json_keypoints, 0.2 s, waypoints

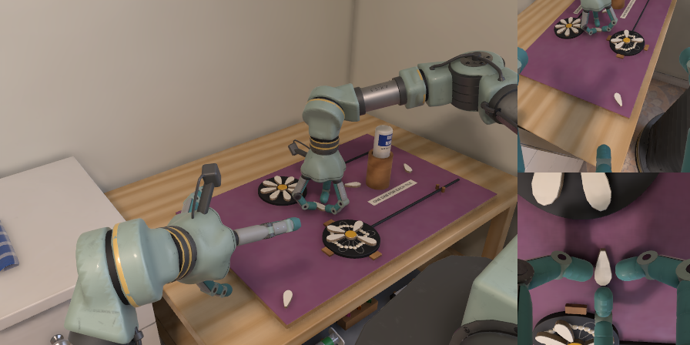R 556 -222 815, 0 0 -100, -52 -85 0, 24, tips 0 -20 132, 18 10 133, -17 10 132. L 417 127 1015, 29 -83 -48, -78 -49 39, 142, tips 0 82 147, 71 -41 147, -71 -41 147. Base. Camera 12 445 1430, 64 -57 -52, -68 -73 -3
{"right": {"points": [556.1, -221.6, 935.2, 567.0, -203.3, 815.1, 544.2, -240.7, 815.3], "thumb": [0.0, -19.6, 132.3], "index": [17.8, 10.3, 132.5], "middle": [-17.0, 9.6, 132.4]}, "left": {"points": [382.4, 226.5, 1072.9, 353.6, 87.0, 1046.7, 479.7, 167.1, 983.6], "thumb": [0.0, 82.0, 146.6], "index": [71.1, -41.0, 146.5], "middle": [-71.1, -41.1, 146.5]}, "base": [0.0, 0.0, 0.000]}

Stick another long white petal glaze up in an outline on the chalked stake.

{"right": {"points": [555.8, -221.5, 935.6, 561.0, -213.2, 815.6, 550.3, -230.4, 815.6], "thumb": [0.0, -12.2, 132.3], "index": [10.9, 5.8, 132.6], "middle": [-10.1, 6.1, 132.5]}, "left": {"points": [382.5, 226.7, 1072.7, 353.8, 87.2, 1046.5, 479.9, 167.3, 983.5]}, "base": [-0.4, -0.1, 0.000]}
